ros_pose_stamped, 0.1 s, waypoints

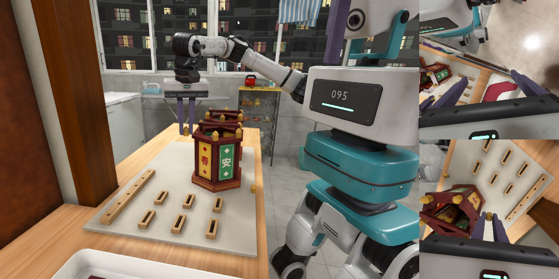R 518 -224 231, -1 -17 -99, 100 -9 1, 20. L 330 201 455, 0 0 -100, 0 100 0, 128. Base. Camera 645 440 442, -28 -90 -34, -95 30 1
right_pose: {position: {x: 0.5180, y: -0.2238, z: 0.2312}, orientation: {x: 0.736, y: 0.672, z: -0.060, w: 0.060}}
right_gripper: {position: 0.0195}
left_pose: {position: {x: 0.3301, y: 0.2006, z: 0.4545}, orientation: {x: 0.001, y: -1.000, z: 0.001, w: 0.000}}
left_gripper: {position: 0.1280}
base: {forward: 0.0000, left: 0.0000, turn_left: 0.000}

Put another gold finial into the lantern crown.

right_pose: {position: {x: 0.4819, y: -0.2476, z: 0.2508}, orientation: {x: 0.699, y: 0.709, z: -0.063, w: 0.063}}
right_gripper: {position: 0.0000}
left_pose: {position: {x: 0.3306, y: 0.2000, z: 0.4547}, orientation: {x: 0.001, y: -1.000, z: 0.001, w: 0.000}}
base: {forward: -0.0002, left: 0.0000, turn_left: 0.000}
